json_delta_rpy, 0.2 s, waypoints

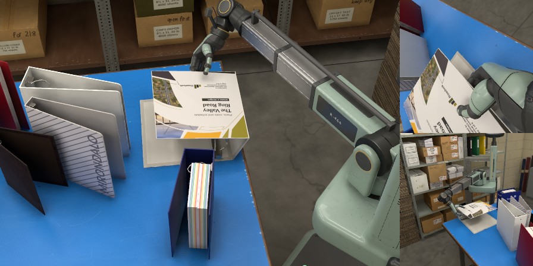R 704 -55 1001, -49 81 -31, 67 13 -73, 36, tips 15 22 124, 21 72 125, 4 72 125, -12 72 122. Camera -166 1087 2357, 40 -52 -75, -80 -60 -1

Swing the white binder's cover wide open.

{"arm": {"position": {"x": -27.3, "y": -24.9, "z": 18.2}, "rotation": {"roll": 3.8, "pitch": -8.1, "yaw": 1.0}, "grip": 0.36, "thumb": {"thumb_x": 0.1, "thumb_y": 0.0, "thumb_z": 0.0}, "index": {"index_x": 0.2, "index_y": -1.9, "index_z": -0.5}, "middle": {"middle_x": 0.1, "middle_y": -0.7, "middle_z": 0.0}, "ring": {"ring_x": 0.0, "ring_y": 0.5, "ring_z": 0.0}}}
